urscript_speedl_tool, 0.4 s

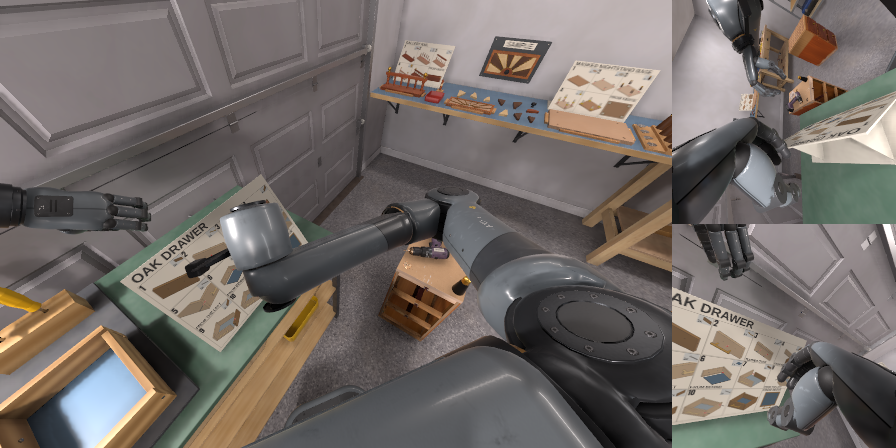R -166 396 290, -5 99 13, -41 -14 90, 35, tips 17 21 124, 26 73 125, 6 73 124, -15 74 121. L -438 354 309, -8 84 54, -99 1 -16, 36, tips 17 -20 123, 26 -73 125, 6 -73 124, -15 -73 121. Base. Camera 688, 0 75 66, 100 0 0

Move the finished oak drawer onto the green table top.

speedl(in_tool([0.000, 0.000, 0.000, 0.00, 0.00, 0.00]), a=5) # right
rq_move(161) # right
set_thumb([0.000, 0.000, 0.000]) # right
set_index([0.000, 0.000, 0.000]) # right
set_middle([0.000, 0.000, 0.000]) # right
set_ring([0.000, 0.000, 0.000]) # right
speedl(in_tool([0.000, 0.000, 0.000, 0.00, 0.00, 0.00]), a=5) # left
rq_move(159) # left
set_thumb([0.000, 0.000, 0.000]) # left
set_index([0.000, 0.000, 0.000]) # left
set_middle([0.000, 0.000, 0.000]) # left
set_ring([0.000, 0.000, 0.000]) # left
set_base([0.028, 0.003, 0.642])
